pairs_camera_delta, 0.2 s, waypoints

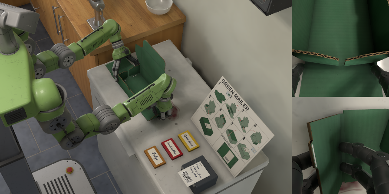R 70 84 1975, -7 56 83, -53 -72 44, 0, tips 19 -10 141, 18 5 141, -18 5 142, -18 -9 142. L -88 -119 2118, 34 92 21, -85 40 -36, 126, tips 18 79 145, 18 -77 145, -18 -69 147, -18 60 145. Base. Camera 1623, 2 -62 -79

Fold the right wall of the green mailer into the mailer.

R: position x=-2 y=-2 z=+5 rotation rx=-7.6 ry=+3.2 rz=-3.4 thumb thumb_x=+0 thumb_y=+4 thumb_z=-1 index index_x=+0 index_y=-13 index_z=-7 middle middle_x=+0 middle_y=-15 middle_z=-8 ring ring_x=+0 ring_y=+18 ring_z=-8 | L: position x=+0 y=+10 z=+8 rotation rx=+0.9 ry=+0.5 rz=-0.2 grip=-1 thumb thumb_x=+1 thumb_y=-10 thumb_z=+4 index index_x=+0 index_y=+3 index_z=+2 middle middle_x=+0 middle_y=+2 middle_z=+1 ring ring_x=+0 ring_y=-1 ring_z=+1 | base forward=+0 left=+0 turn_left=+0.0
